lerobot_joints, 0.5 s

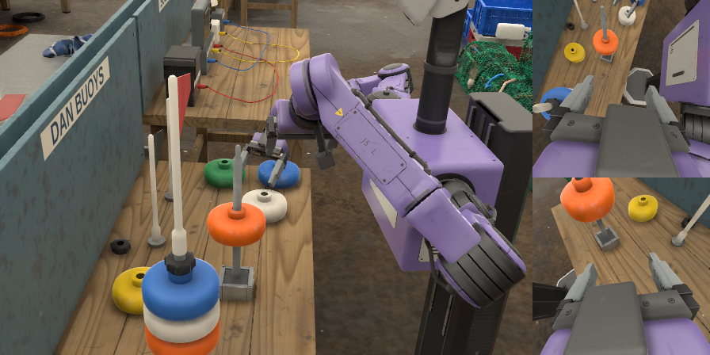R joints 91 119 70 127 -32 -54 -62, 372 -343 205, 46 69 -56, 83 -55 0, 94. L joints 141 67 83 110 3 -106 0, 353 161 546, -2 -63 -78, -100 3 0, 94. Torso joints 668. Base. Camera 541 1134 1027, -12 -87 -48, -99 12 3
{"right_j1.pos": 91.4, "right_j2.pos": 119.0, "right_j3.pos": 70.3, "right_j4.pos": 127.3, "right_j5.pos": -31.8, "right_j6.pos": -54.2, "right_j7.pos": -61.9, "right_grip.pos": 100, "left_j1.pos": 140.8, "left_j2.pos": 66.5, "left_j3.pos": 83.1, "left_j4.pos": 110.1, "left_j5.pos": 2.8, "left_j6.pos": -106.1, "left_j7.pos": -0.4, "left_grip.pos": 100, "t1.pos": 667.6, "forward.pos": 0.0, "left.pos": 0.0, "turn_left.pos": 0.0}

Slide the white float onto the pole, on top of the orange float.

{"right_j1.pos": 93.8, "right_j2.pos": 129.6, "right_j3.pos": 61.9, "right_j4.pos": 115.4, "right_j5.pos": -26.0, "right_j6.pos": -57.7, "right_j7.pos": -74.3, "right_grip.pos": 100, "left_j1.pos": 140.8, "left_j2.pos": 66.6, "left_j3.pos": 83.1, "left_j4.pos": 110.2, "left_j5.pos": 2.8, "left_j6.pos": -106.1, "left_j7.pos": -0.4, "left_grip.pos": 100, "t1.pos": 667.6, "forward.pos": 0.0, "left.pos": 0.0, "turn_left.pos": 0.0}
